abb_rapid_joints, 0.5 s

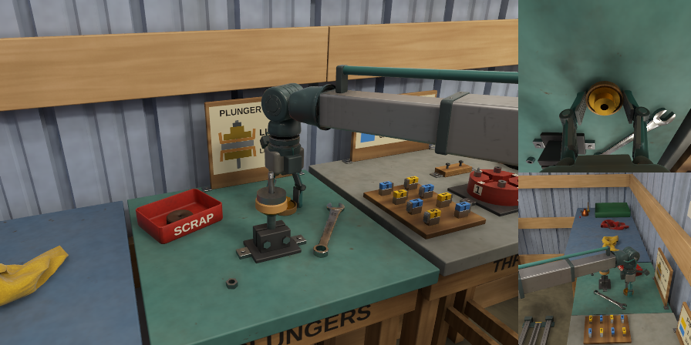R joints 64 88 191 190 0 -88 -158, 420 -756 5, 0 0 -100, -100 -7 0, 56. Torso joints 584. Camera 743 -51 401, -33 -87 -38, -93 36 -2
MoveAbsJ [63.9,87.9,191.1,190.3,0.0,-87.8,-158.2], vmax, fine, tool0;
g_MoveTo 56.2;
Set_torso [584.0];

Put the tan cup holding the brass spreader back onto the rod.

MoveAbsJ [62.1,93.9,183.8,182.9,0.0,-93.8,-156.3], vmax, fine, tool0;
g_MoveTo 52.3;
